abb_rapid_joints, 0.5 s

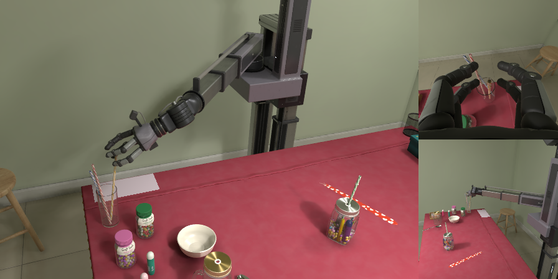R joints -49 162 188 -57 -55 165, 816 621 1001, 90 -2 -44, -6 -100 -8, 33, tips 19 -25 146, 18 24 146, -18 25 147, -18 -25 146. Torso joints 780. Camera 901 1667 1648, -31 -81 -50, -94 35 3
MoveAbsJ [-48.9,162.2,187.8,-57.1,-54.9,164.7], vmax, fine, tool0;
g_MoveTo 33.0;
Set_thumb [18.5,-24.6,146.5];
Set_index [18.4,24.4,146.2];
Set_middle [-18.4,24.8,146.6];
Set_ring [-18.4,-25.0,146.2];
Set_torso [780.3];

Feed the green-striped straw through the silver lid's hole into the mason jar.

MoveAbsJ [-49.0,162.2,187.8,-57.4,-54.8,164.8], vmax, fine, tool0;
g_MoveTo 33.6;
Set_thumb [18.5,-24.8,146.5];
Set_index [18.4,24.8,146.2];
Set_middle [-18.4,25.5,146.5];
Set_ring [-18.4,-25.5,146.1];
Set_torso [811.7];
